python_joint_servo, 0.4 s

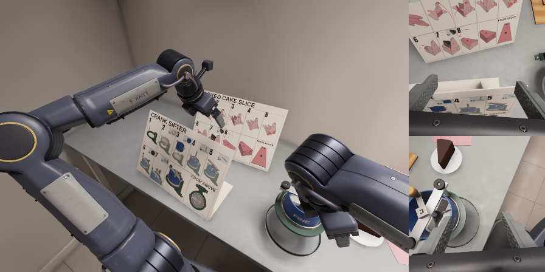R joints -27 19 32 104 135 -95 125, 344 -78 314, 27 -42 -87, -84 -54 0, 70. L joints 94 22 111 95 137 -69 5, 460 329 357, 49 -9 -87, -17 -98 0, 110. Torso joints 582. Base. Head 35 42. Camera 40 49 722, 61 43 -67, 57 -82 0
right.servo_j([-0.467, 0.327, 0.556, 1.817, 2.349, -1.661, 2.176])
right.gripper.move(0.070)
left.servo_j([1.642, 0.383, 1.935, 1.655, 2.397, -1.201, 0.092])
left.gripper.move(0.110)
torso.move(0.582)
base.move(0.000, 0.000, 0.000)
head.move(0.612, 0.732)

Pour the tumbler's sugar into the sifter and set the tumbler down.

right.servo_j([-0.420, 0.285, 0.525, 1.886, 2.315, -1.631, 2.157])
right.gripper.move(0.074)
